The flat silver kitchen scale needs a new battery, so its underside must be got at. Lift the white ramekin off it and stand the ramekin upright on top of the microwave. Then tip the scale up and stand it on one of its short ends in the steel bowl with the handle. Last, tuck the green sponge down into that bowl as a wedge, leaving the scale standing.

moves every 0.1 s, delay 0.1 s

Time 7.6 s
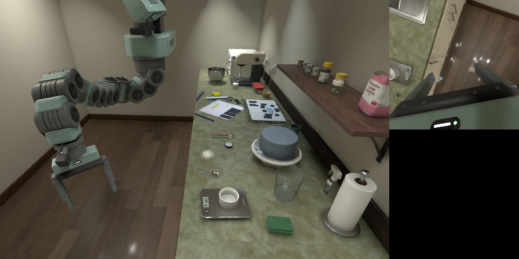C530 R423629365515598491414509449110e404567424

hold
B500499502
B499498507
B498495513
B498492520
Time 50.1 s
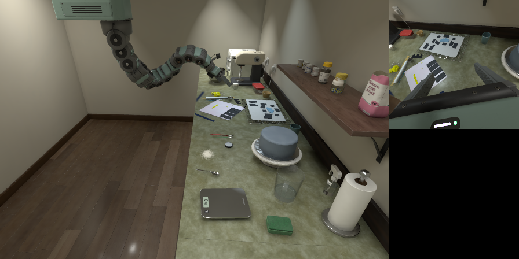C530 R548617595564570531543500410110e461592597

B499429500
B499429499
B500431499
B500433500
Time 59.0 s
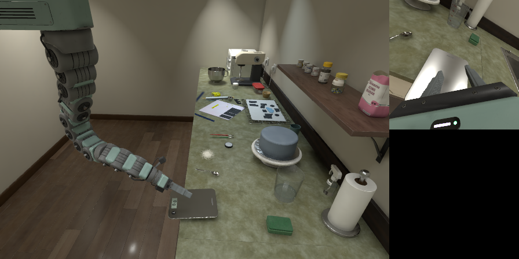C530 R489687425585552493529442424060e377651456

R475499501490493492500
R476499500490493492500
R476499501491493492500
R475501499490494493500
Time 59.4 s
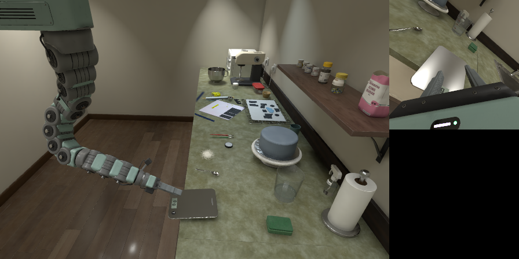C530 R479686425591541497530429436060e358644438

R475503499488494492500
R479503499486493490500
R480507497485494489500e488504472
R483509499485496488500e489518486
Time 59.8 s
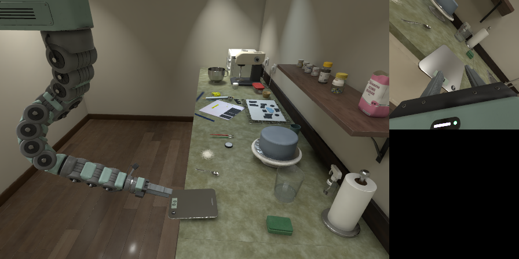C530 R468688425596527500524413457060e352637418

R485515500485498489500e491525496
R488518498484499490500e496527501
R490519500484499490500e501527505
R490521501484499490500e504526508
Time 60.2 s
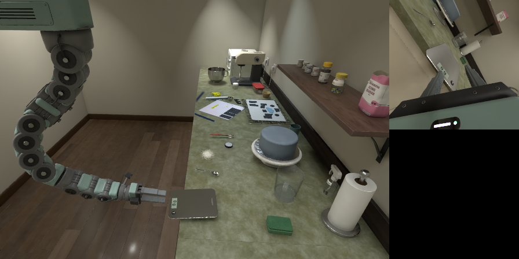C530 R464693424599513500512404475060e350647416

R490521502484499490500e508526511
R495518502486499490500e513525512
R504515502488499492500
R516512503491500495500
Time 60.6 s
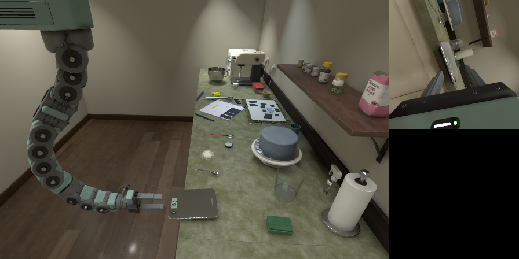C530 R462701425600498502498400496060e356658419

R524507502495500497500
R527504501
R528503499
R526502500
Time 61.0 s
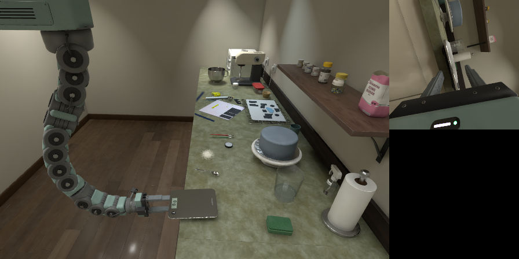C530 R473703425600495502495400500060e367662422

R525501501
R517501500
R508500500
hold
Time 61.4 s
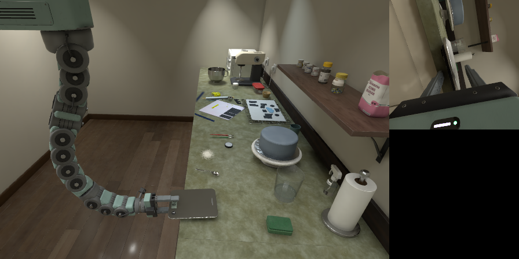C530 R481703425600496502496400500060e373663422

hold
R500500500500500500460
R500500500500500500460
R500500500500500500460
hold
